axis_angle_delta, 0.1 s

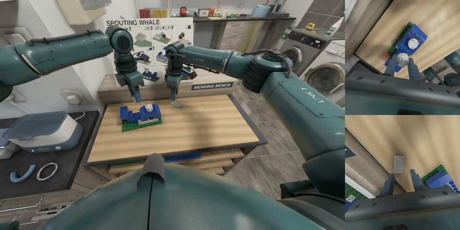R 577 -84 89, 0 0 -100, -92 39 0, 42. L 503 92 154, 0 1 -100, -83 -55 0, 30. Base. Head -7 48. Camera 107 -11 464, 66 -9 -74, -13 -99 0

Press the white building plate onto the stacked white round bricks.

right position: 0.6 -1.0 -1.7; rotation: 0.00 0.00 -1.00 12.0
left position: -0.1 -3.2 -0.6; rotation: -0.18 -0.09 -0.98 2.0; gripper: 0.0
base: 0.0 0.0 0.0
head: 0.1 0.0
